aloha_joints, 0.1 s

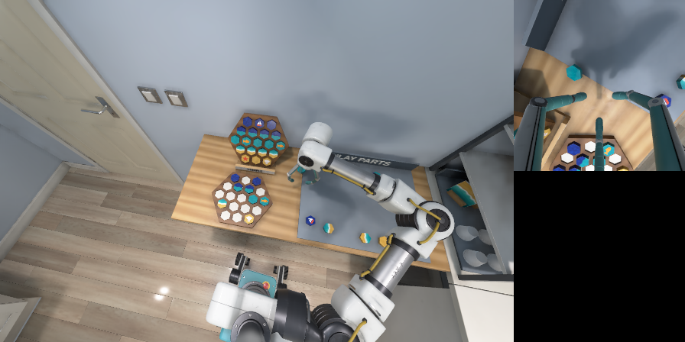R joints 110 34 -88 110 104 -96 -109, 558 -73 92, 1 0 -100, -100 -10 -1, 58, tips 0 -35 199, 31 18 199, -31 18 200. Torso joints 271. Base. Camera 132 12 878, 46 13 -88, 26 -97 0
[1.920, 0.598, -1.529, 1.925, 1.813, -1.667, -1.894, 0.33, 0.000, -0.035, 0.199, 0.031, 0.018, 0.199, -0.031, 0.018, 0.200, 0.271, 0.000, 0.000, 0.000]

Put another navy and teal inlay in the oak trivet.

[1.918, 0.712, -1.552, 1.870, 1.789, -1.687, -1.887, 0.33, 0.000, -0.035, 0.199, 0.031, 0.018, 0.199, -0.031, 0.017, 0.200, 0.273, 0.000, 0.000, 0.000]
